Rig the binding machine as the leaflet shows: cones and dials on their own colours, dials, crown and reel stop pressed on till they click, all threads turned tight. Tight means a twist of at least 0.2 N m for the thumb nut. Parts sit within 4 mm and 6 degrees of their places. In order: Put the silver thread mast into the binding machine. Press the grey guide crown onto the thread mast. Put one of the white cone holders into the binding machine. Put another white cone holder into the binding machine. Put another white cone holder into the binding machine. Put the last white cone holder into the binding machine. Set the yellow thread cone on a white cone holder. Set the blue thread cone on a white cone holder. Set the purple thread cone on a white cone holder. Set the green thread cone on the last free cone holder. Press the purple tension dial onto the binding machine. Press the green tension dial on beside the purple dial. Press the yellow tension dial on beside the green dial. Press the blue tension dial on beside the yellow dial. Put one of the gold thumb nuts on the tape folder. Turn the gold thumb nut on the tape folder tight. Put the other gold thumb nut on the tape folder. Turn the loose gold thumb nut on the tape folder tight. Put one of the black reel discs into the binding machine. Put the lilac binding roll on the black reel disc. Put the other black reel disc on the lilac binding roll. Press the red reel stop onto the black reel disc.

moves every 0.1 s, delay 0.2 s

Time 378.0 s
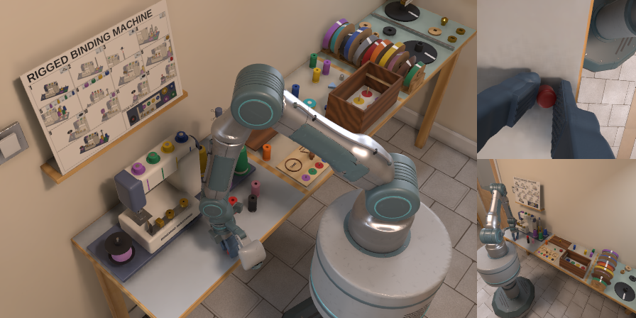C547 R499832463520598499562486423019e512677460

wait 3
R501492500
R499484500500499501500
R490474498500495501500
R479468495500490500500
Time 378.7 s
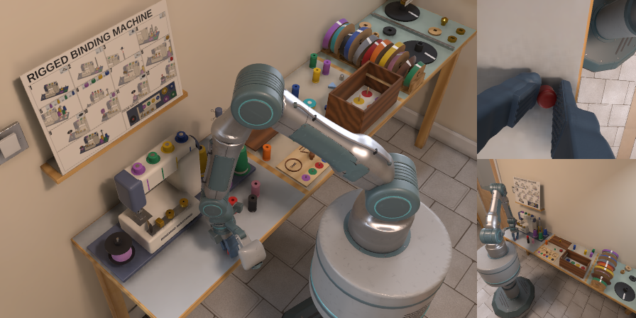C547 R499832463520598499562486423018e513677460

R463466492500485499500
R453467490500480499500
R446469489500477500500
R444470489500477501500
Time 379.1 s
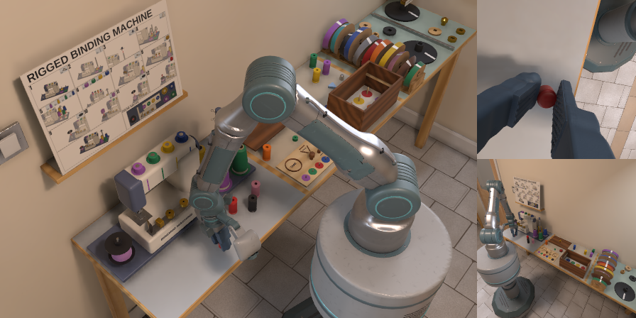C547 R490820461520598501571486431018e518670457

R444472490501477501500
R444473490501476501500
R443474492500476502500
R441476494500477502500
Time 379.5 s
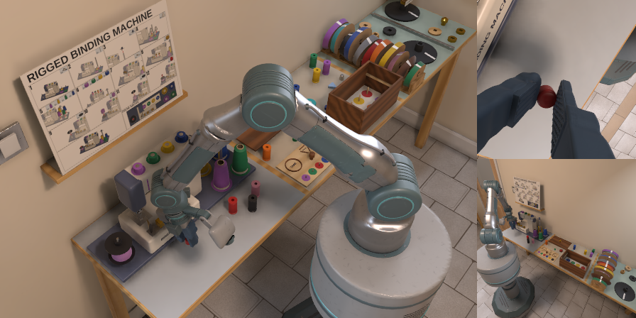C547 R464807457519598508591486462018e515673450

R440480498500478502500
R440484500500479502500
R447492502500481501500
R456499503501485500500
